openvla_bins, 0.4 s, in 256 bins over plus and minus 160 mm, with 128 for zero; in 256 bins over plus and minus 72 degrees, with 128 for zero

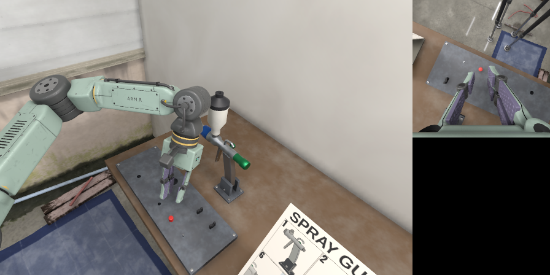R -85 143 615, -22 89 39, -89 -35 29, 27. Base. Camera 1466, 5 -74 -67

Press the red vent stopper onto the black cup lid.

121 159 144 124 138 137 57 128 128 128
